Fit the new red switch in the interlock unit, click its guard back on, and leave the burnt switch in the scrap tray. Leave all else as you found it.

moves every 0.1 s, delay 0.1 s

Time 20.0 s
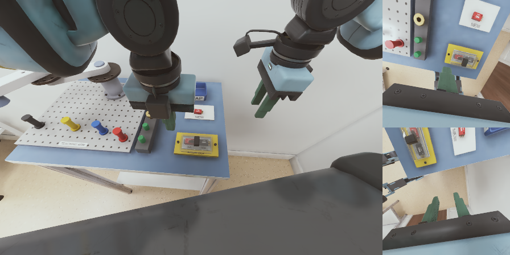C555 R545563308500600500507500600036e620517290 L490565295500600500600500491000e415506279 E489556

L529524499504500499500
L530526500504500499509
L525523500504500500500
L516520500503500500497
L508518501
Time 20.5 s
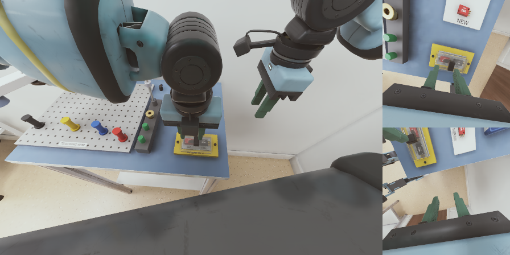C555 R545563308500600500507500600036e620517290 L503577295500600507600501491035e427509284 E489556

L503516502e503504502
L501514501
L501509501
L500504500
L499501500500500500497
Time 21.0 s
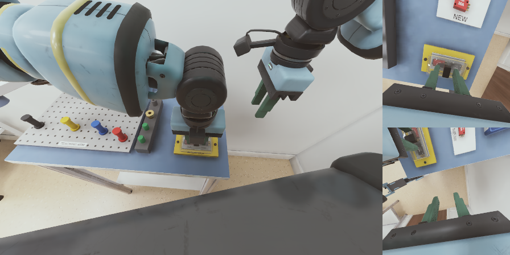C555 R545563308500600500507500600036e620517290 L506584295500600508600501491032e430512285 E489556

hold
L500500500500500500470
hold
hold
hold
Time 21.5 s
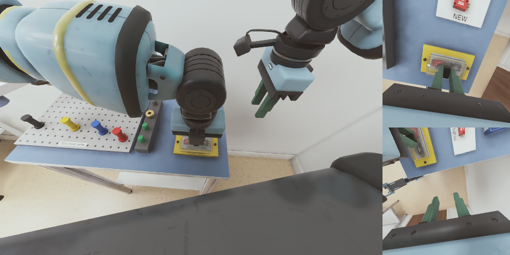C555 R545563308500600500507500600036e620517290 L506585295500600508600500491015e430512285 E489556

hold
L499493500
L499485500
L499476499498500500500
L498471499496500500500
L489466498495500501500
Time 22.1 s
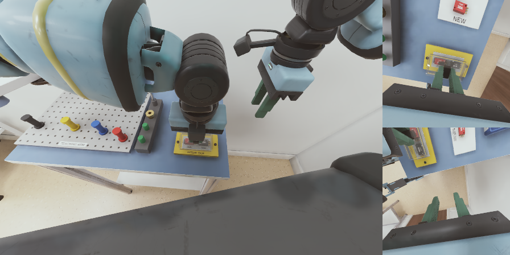C555 R545563308500600500507500600036e620517290 L505579295500600507600500491015e429510284 E489556

L477465497494500501500
L462475495e464489486
R498500500 L451487495
R491502498 L447494495
R482504496 L447495495
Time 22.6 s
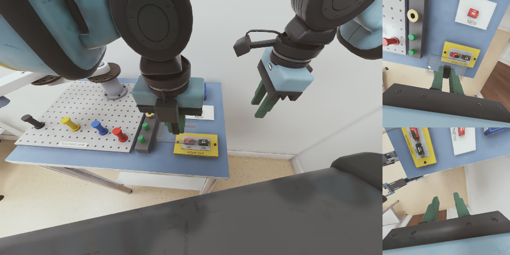C555 R545563308500600500507500600036e620517290 L490565293500600500600500491015e414506278 E489556

R471506493 L447495496e453504474
R462508490 L447495496e455505471
R457510489 L449495495e459507470
R454510488 L453495496e464507470
R454510488 L460496497e472507474
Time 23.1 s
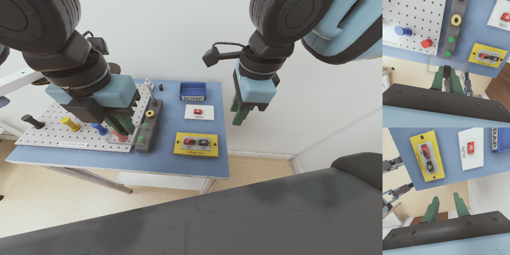C555 R528567304500600500507500600036e606514299 L462562291500600500600500491015e389509264 E489556

R455510488 L468497497e478506478
R458511489500501500500 L477498498
R463511491 L485499499
R475515494 L493500499
R487520497
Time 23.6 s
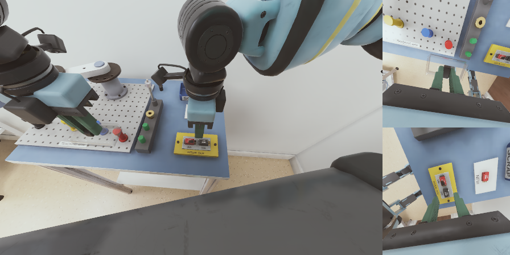C555 R505572298500600500508500600036e582513308 L446561290500600500600500491015e378512254 E489556

R496518499e494505502
R499513499e498503501
R500506500 L500499500
hold
hold
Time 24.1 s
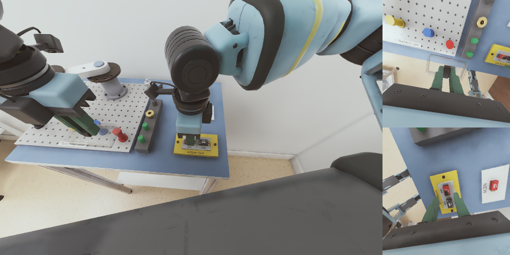C555 R501580297500600500508500600036e577516309 L446560290499600500600501491015e378512253 E489556

hold
hold
R500506501500500500497
R501513502
R501516502
R500516501500500500495
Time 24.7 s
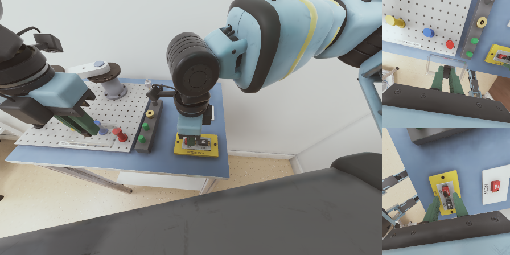C555 R502583297500600500508500600033e578518310 L446560290499600500600501491015e378512253 E489556

R500514500
R500510500
R500505500
R500502500
hold
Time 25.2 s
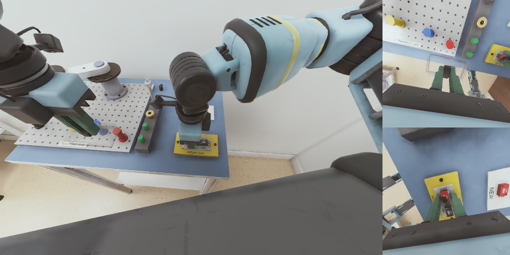C555 R502589297500600500508500600028e577521311 L446560290499600500600501491015e378512253 E489556

R500500500500500500472
hold
hold
hold
hold
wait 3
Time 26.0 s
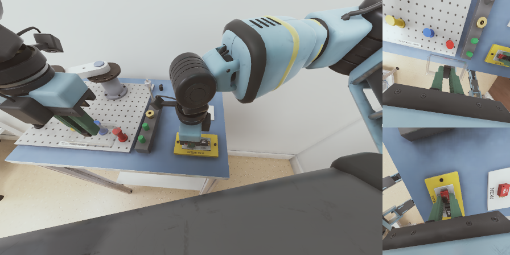C555 R502589297500600500508500600017e577521311 L446560290499600500600501491015e378512253 E489556

hold
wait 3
R500494500
R500488500
R499483500
R500481502500501500500
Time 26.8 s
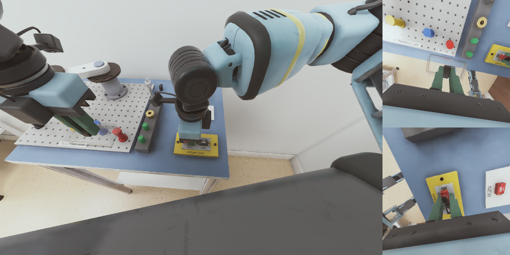C555 R502586297500600500508500600016e577520311 L446560290499600500600501491015e378512253 E489556

R500479513500506500500e505486496
R501481527500513500500
R501490540500520500500
R501499548500525500500
R502503552500526500500
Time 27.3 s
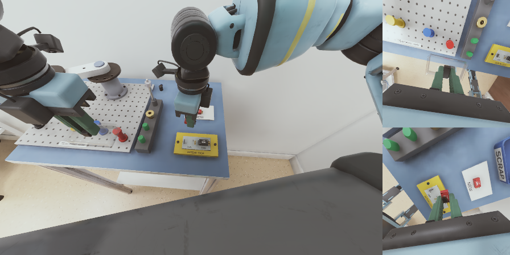C555 R502577311500600499530501595016e579516309 L446561290499600500600501491015e378512253 E489556

R502503552501526500500e496502501
R501503552501526500500e490502502
R501502552501526500500e487504503
R501502549500525500500e485505503
R501503545500523500500
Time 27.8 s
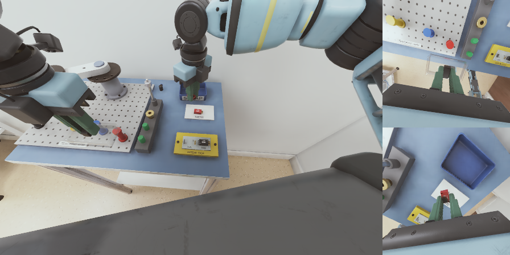C555 R503579339500600499572501570016e576518310 L446560290499600500600501491015e378512253 E489556

R500503538501520500500
R500501530501516500500
R500501522501511500500
R500501515501507500500
hold
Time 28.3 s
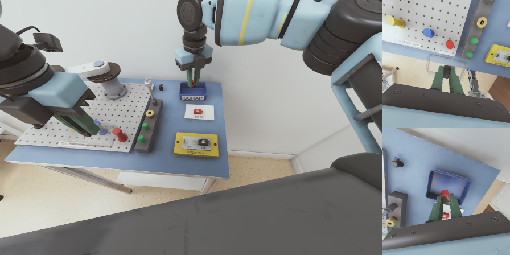C555 R504579356499600500589501545016e568521312 L446560290499600500600501491015e378512253 E489556

R500500502500501500500
L500500500
hold
hold
R499507502
R499514504
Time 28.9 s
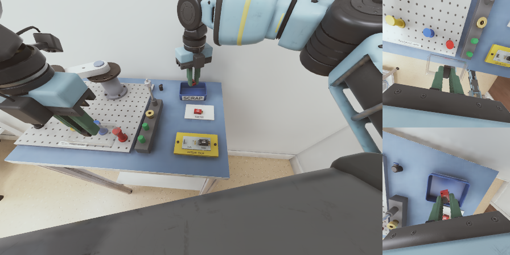C555 R504580357500600500590500544016e567522312 L446560290499600500600501491015e378512253 E489556

R499520504
R500522502e498507502
R500519500
R500513500
R500509500
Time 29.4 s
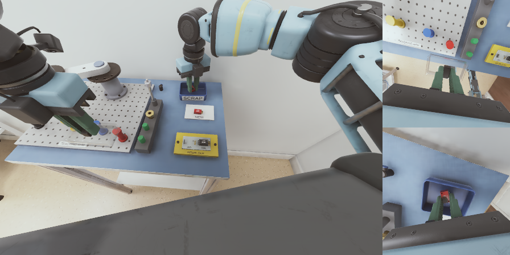C555 R503589358500600500590501544016e565526312 L446560290499600500600501491015e378512253 E489556

R500506500500500500514
R500504500
hold
hold
hold
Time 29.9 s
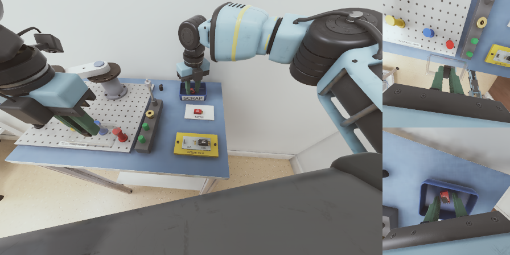C555 R503592358500600500590501544030e565528313 L446561290499600500600501491015e378512253 E489556

hold
R500491500
R500481500
R500469499500495500500
R501464496500488500500
R504472485500478500500e512484497
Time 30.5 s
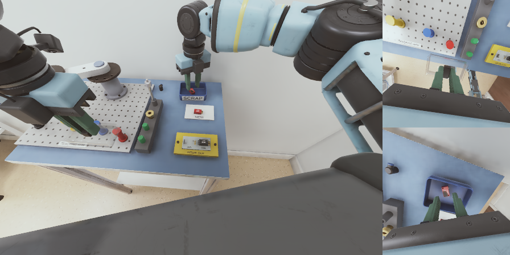C555 R503583358499600500587501548030e566525312 L446561290499600500600501491015e378512253 E489556

R507485472500470500500e522488497
R508495465500467500500e526493497
R509499464500467500500e525496497
R508500466500468500500e521497497
R507503469500471500504e518499497
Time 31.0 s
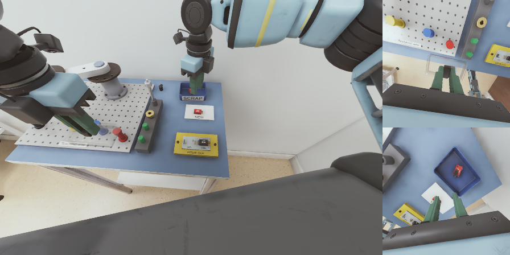C555 R507577342500600500549500587030e576519311 L446561290499600500600500491015e378512253 E489556

R505508475499477500500
R504513481499482500500
R503513487499487500500
R502510492500492500500
R501505496
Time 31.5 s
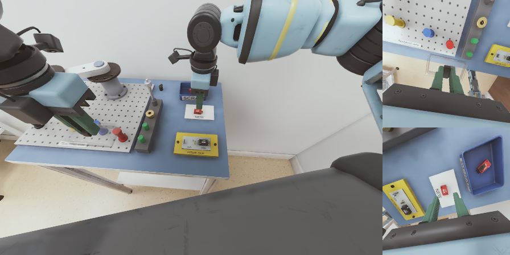C555 R509581331500600500514500599034e583521310 L446560290499600500600501491015e378512253 E489556

R500502499500499500500
hold
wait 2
R500507500
R500513500500501500496
R500516500
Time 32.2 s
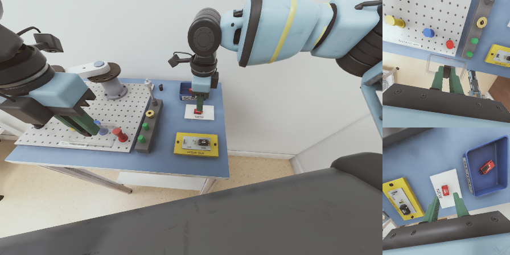C555 R509583331500600500513500599034e584522310 L446560290499600500600501491015e378512253 E489556

R500516500500500500496
R500514500
R500510500
R500506500
hold
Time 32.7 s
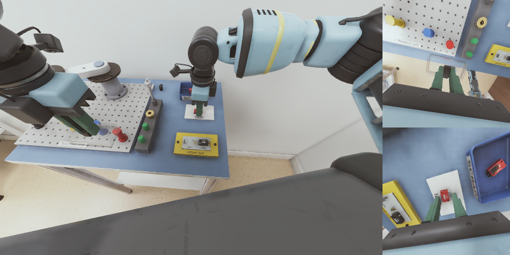C555 R509591331500600500513500599028e584526311 L446560290499600500600501491015e378512253 E489556

hold
R500499500500500500472
hold
R500500500
hold
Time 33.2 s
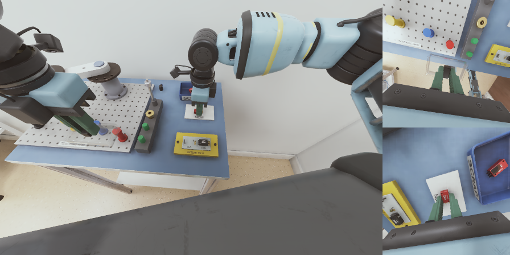C555 R509591331500600500513500599016e583526311 L446560290499600500600501491015e378512253 E489556

hold
hold
R500493500e499494499
R500485499e500488498
R499475495
R497470489500499500500
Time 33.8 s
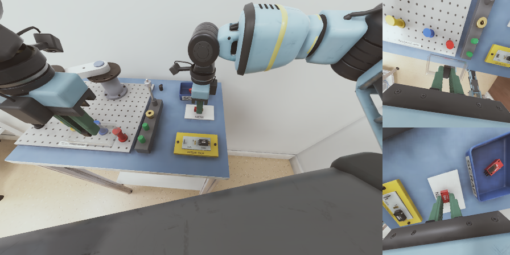C556 R509587330500600500513500599016e584524310 L446561290499600500600501491015e378512253 E489556

R494480474499498500500
R491491460500498500500
R489498453500498500500e494492499
R489499452e491490499
R490500456499498499500
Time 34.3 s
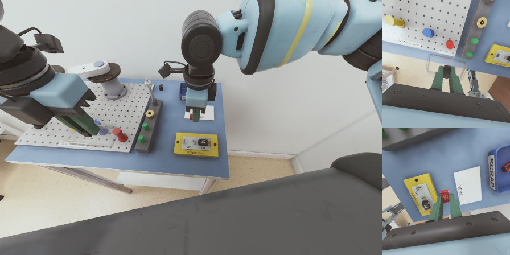C555 R505580312500600500510500600016e583518309 L446560290499600500600501491015e378512253 E489556

R492501463
R494505474
R497509485
R499512493500499500500
R499511498
